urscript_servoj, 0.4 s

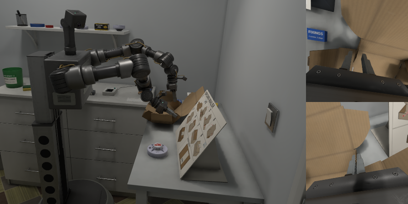R joints 104 -4 -128 95 -73 -44 27, 664 -89 62, 84 -17 -52, -20 -98 0, 2. L joints 108 5 -126 60 -60 24 -42, 699 141 85, 19 -4 -98, -19 -98 0, 28. Torso joints 723. Base. Camera 415 -1417 628, 8 94 -34, 100 -7 4
servoj([1.8152, -0.0672, -2.2332, 1.6598, -1.2809, -0.7701, 0.4718]) # right
rq_move(250) # right
servoj([1.8845, 0.0946, -2.1915, 1.0430, -1.0521, 0.4206, -0.7354]) # left
rq_move(189) # left
set_torso([0.723])
set_base([0.000, 0.000, 0.0000])

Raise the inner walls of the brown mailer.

servoj([1.8127, -0.0706, -2.2378, 1.6575, -1.2828, -0.7777, 0.4747]) # right
rq_move(255) # right
servoj([1.8823, 0.0966, -2.1913, 1.0467, -1.0512, 0.4168, -0.7345]) # left
set_base([0.000, 0.000, -0.0003])
